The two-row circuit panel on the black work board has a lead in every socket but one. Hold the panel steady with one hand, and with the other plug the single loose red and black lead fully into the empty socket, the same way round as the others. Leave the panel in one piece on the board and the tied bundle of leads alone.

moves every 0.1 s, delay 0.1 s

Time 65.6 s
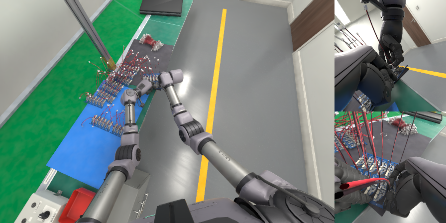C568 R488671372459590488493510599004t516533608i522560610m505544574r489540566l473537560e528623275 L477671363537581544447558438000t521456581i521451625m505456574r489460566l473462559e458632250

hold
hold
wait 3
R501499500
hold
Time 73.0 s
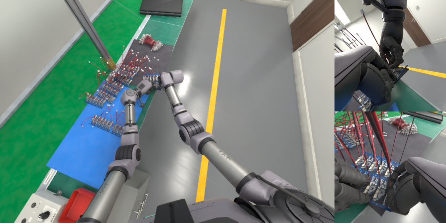C568 R488672373459590488493510599000t516539607i521551609m505545563r488543556l472540551e528623275 L477671364537581544447558438000t521456581i521451625m505456574r489460566l473462559e458632250

R500500500
R500499500
R500498500
R500498501
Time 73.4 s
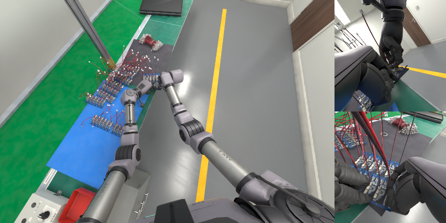C568 R488671373459590488493510599000t515539607i521551609m505545563r488543556l472540551e528623275 L477671364537581544447558438000t521456581i521450625m505456574r489460566l473462559e458632251

hold
hold
hold
hold
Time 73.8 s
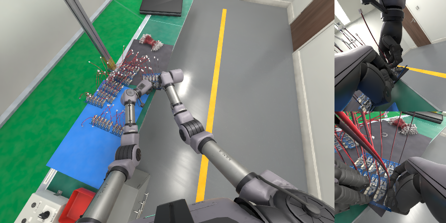C568 R488671373459590488493510599000t515540608i521551609m505545563r488543556l472540551e528622275 L477671364537581544447558438000t521456581i521450625m505456574r489460566l473462559e458632251

hold
R501502499
R501506497
R501509496 Li500497500
R501512495
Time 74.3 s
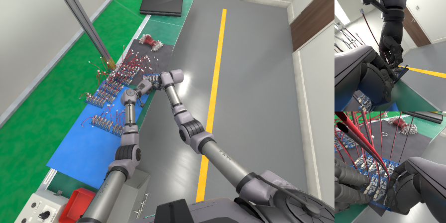C568 R488671373459590488493510599000t515540608i521551609m505545563r488543556l472540551e528623275 L477671364537581544447558438000t521456581i521450625m505456574r489460566l473462559e458632250

R501513494
R501514493
R501515492
R501515492t501507498i499493497
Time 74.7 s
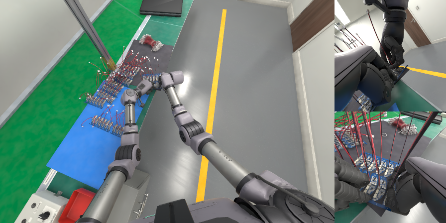C568 R488672373458590489493508599000t515539606i521551608m505545563r488543556l472540551e528624274 L477671364537581544447558438000t521456581i521451625m505456574r489460566l473462559e458632250

hold
hold
R501514493
R502513493
hold
R501513493 Li500495501
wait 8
R501503497
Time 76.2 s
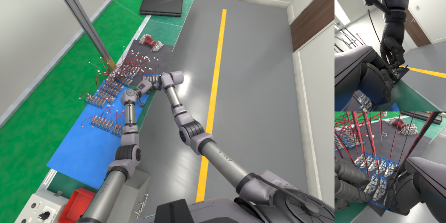C568 R488672373458590489493508599000t515539606i521551608m505545563r488543556l472540551e528624274 L477671364537581545447558438000t521456581i521451625m505456574r489460566l473462559e458632250

R501504496
R500503497
R500500498
R500498499
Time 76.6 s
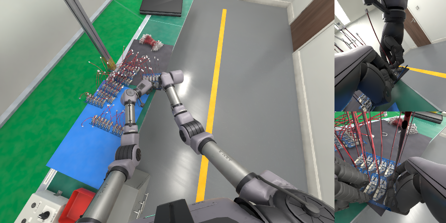C568 R488672373459590488493510599000t515540607i521551609m505545563r488543556l472540551e528623275 L477670364537581544447558438000t521456581i521450625m505456574r489460566l473462559e458632250

R499496500t501506498i499494497
R499495501t501503499i500496498
R500496501m500500501r500500501
Rt502504498 Li500497501
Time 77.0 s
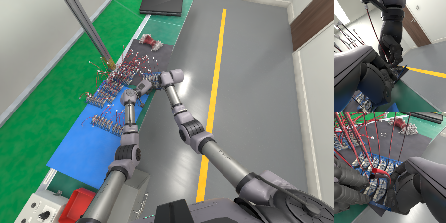C568 R488670373459590488493510599000t515539608i521551609m505545563r488543556l472540551e528623275 L477670364537581544447558438000t521456581i521450625m505456574r489460566l473462559e458632251

hold
R500500500t502505497i500496497 Li500498500
hold
Li500500499
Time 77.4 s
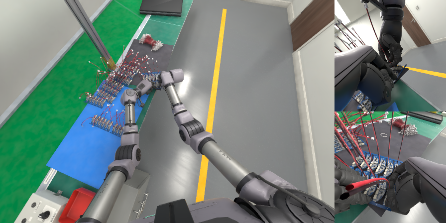C568 R488670373459590488493510599000t515539608i521551609m505545564r488543557l472540551e528622275 L477671363537581544447558438000t521456581i521448626m505456574r489460566l473462559e458632251

Ri500495497r500500499
Rm500500499
Rt502506497
hold
R500502500
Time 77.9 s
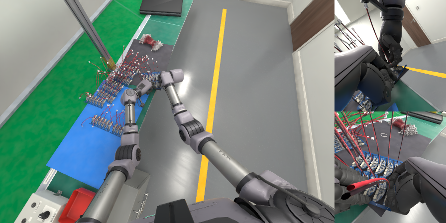C568 R488670373459590488493510599000t515539608i521550609m505545563r488543556l472540551e528622275 L477670364538581545447558438000t521456581i521451625m505456574r489460566l473462559e458632251

R500503500
R500503500t502507497
R500502500i500494497 Li500497501
hold
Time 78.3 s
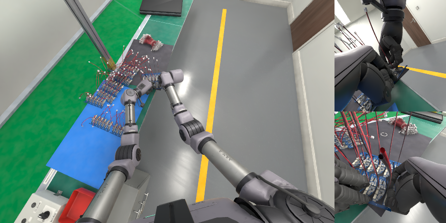C568 R488671373459590488493510599000t515539608i521551609m505545563r488543556l472540551e528622275 L477670364537581544447558438000t521456581i521451625m505456574r489460566l473462559e458632251

Rt501505497i499495497 Li500497500
Rt501502499i500498499 Li500499500
R500501500t500499500i500501500
Li500498500
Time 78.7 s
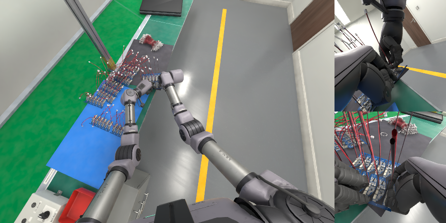C568 R488671373459590488493510599000t515539608i521551610m505545563r488543556l472540551e528622275 L477671364537581544447558438000t521456581i521451625m505456574r489460566l473462559e458632251

Rt500499500i500502500 Li500498500
Rt500498500 Li500498500
Rt500496500i500503500 Li500498500
Rt500493500i501508500m500499503r500499503l500499502
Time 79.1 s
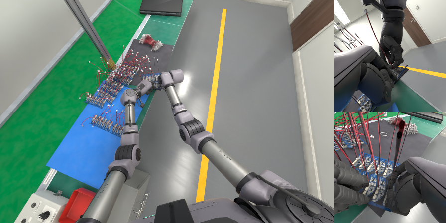C568 R488671373459590488493510599000t515537608i521553610m505545563r488543556l472540551e528622275 L477670364537581544447558438000t521456581i521451625m505456574r489460566l473462559e458632251

Ri501508500m500499506r500498506l500498505
Rr500497507l501498506 Li500497500
Rm500500506r500499506l500499505
Rt501500500i500501500m500500506r500500504l500500503
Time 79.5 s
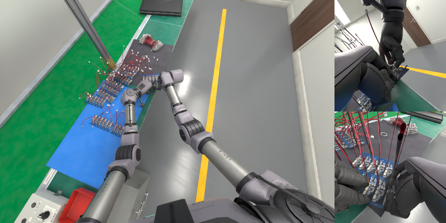C568 R488671373459590488493510599006t515531608i522560610m505544568r489540561l473538556e528622275 L477670364538581544447558438000t521456581i521452625m505456574r489460566l473462559e458632250

Rr500500503l500500502 Li500496500
Rm500500503
hold
hold
R508496500 L499493498
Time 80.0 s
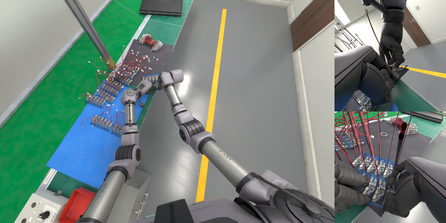C568 R488671373459590488493510599006t516531608i522561610m505544574r489540566l473538559e528622275 L477671364537581544447558438000t521456581i521451625m505456574r489460566l473462559e458632251

R517491500 L498484495i500496501
R527486500 L495475490i500499500
R532481500 L492470486i500501500
R532475498 L489470483
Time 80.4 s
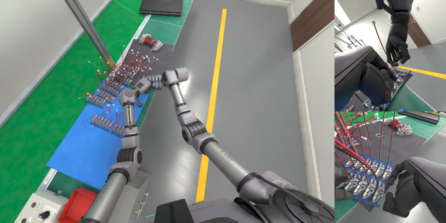C568 R496667373459590488493510599006t516531608i522561610m505544574r489540566l473538559e531625275 L475663360537581544447558438000t521456581i520453624m505456574r489460566l473462559e459634248

R530473497 L488470483
R524474497 L488474485
R518477497 L490478488
R512482498 L492483491
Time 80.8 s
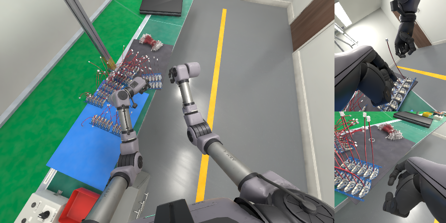C568 R506657372459590488493510599006t516531608i522561610m505544574r489540566l473538559e538628274 L471652354537581545447558438000t521456581i520453625m505456574r489460566l473462559e459638243

R508487498 L494488494
R505492499 L497494497
L499498499
hold
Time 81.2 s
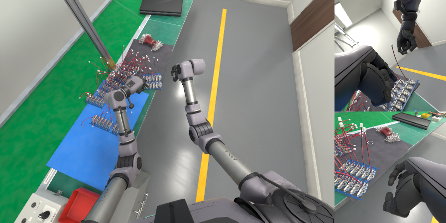C568 R510651371459590488493510599006t516531608i522561610m505544574r489540566l473538559e540628275 L469647351537581545447558438000t521456581i520453625m505456574r489460566l473462559e458639241

L500500500
hold
hold
hold
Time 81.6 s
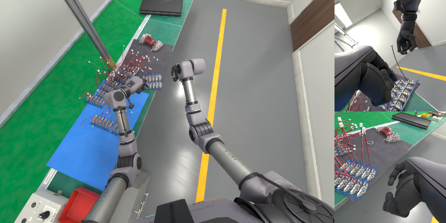C568 R510651371459590488493510599006t516531608i522561610m505544574r489540566l473538559e540628275 L469647351537581544447558438000t521456581i520453625m505456574r489460566l473462559e458639241

hold
hold
hold
hold
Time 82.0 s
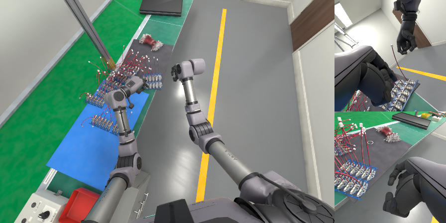C568 R510651371459590488493510599006t516531608i522561610m505544574r489540566l473538559e540628275 L469647351537581544447558438000t521456581i520453625m505456574r489460566l473462559e458639241

done
